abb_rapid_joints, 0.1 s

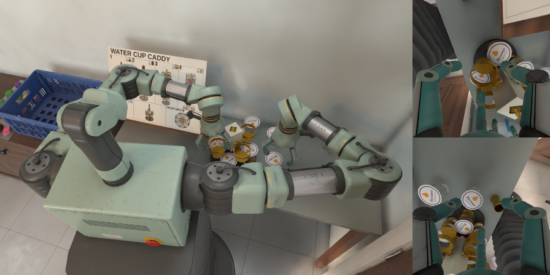R joints 73 83 -82 127 -129 102 38, 335 -411 968, 0 0 -100, -90 44 0, 82, tips 0 -49 146, 42 25 146, -42 24 146. L joints 88 -10 -95 94 -125 103 81, 360 -161 977, 0 -1 -100, 99 15 0, 80, tips 0 48 146, 41 -24 146, -42 -24 146. Torso joints 430. Base. Camera -232 -266 1859, 56 13 -82, 12 -99 -7
T_ROB_R: MoveAbsJ [73.1,83.1,-81.7,126.6,-128.5,101.9,38.0], vmax, fine, tool0;
T_ROB_R: g_MoveTo 81.9;
T_ROB_R: Set_thumb [0.0,-49.1,146.1];
T_ROB_R: Set_index [42.3,24.6,146.3];
T_ROB_R: Set_middle [-42.2,24.4,146.3];
T_ROB_L: MoveAbsJ [87.6,-10.5,-94.9,93.5,-125.2,102.7,81.0], vmax, fine, tool0;
T_ROB_L: g_MoveTo 79.8;
T_ROB_L: Set_thumb [0.0,47.8,146.2];
T_ROB_L: Set_index [41.3,-24.1,146.3];
T_ROB_L: Set_middle [-41.6,-24.2,146.3];
Set_torso [430.3];
Set_base [0.0,0.0,0.0];

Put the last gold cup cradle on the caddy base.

T_ROB_R: MoveAbsJ [73.2,83.1,-81.7,126.6,-128.6,102.0,38.1], vmax, fine, tool0;
T_ROB_R: g_MoveTo 82.3;
T_ROB_R: Set_thumb [0.0,-49.3,146.1];
T_ROB_R: Set_index [42.6,24.8,146.3];
T_ROB_R: Set_middle [-42.3,25.0,146.3];
T_ROB_L: MoveAbsJ [86.9,-2.7,-92.6,104.5,-128.0,106.9,98.7], vmax, fine, tool0;
T_ROB_L: g_MoveTo 81.1;
T_ROB_L: Set_thumb [0.0,48.5,146.2];
T_ROB_L: Set_index [42.1,-24.8,146.3];
T_ROB_L: Set_middle [-42.4,-24.9,146.3];
Set_base [-0.2,0.0,0.0];
